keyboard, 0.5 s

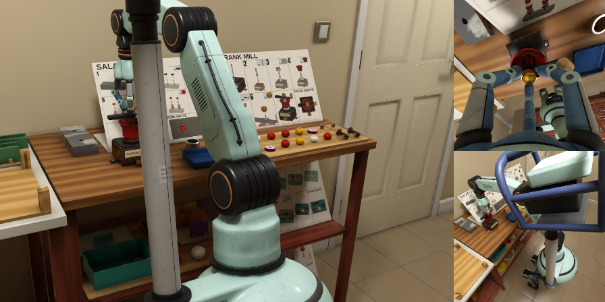R -274 431 1428, 1 100 1, 93 0 -36, 31, tips 0 -24 147, 21 11 147, -21 12 146. Base. Camera 600, 1 37 93, 100 -4 0

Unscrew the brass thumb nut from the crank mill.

> e19 x24 thumb 0 10 -3 index -11 -5 -3 middle 9 -5 -3
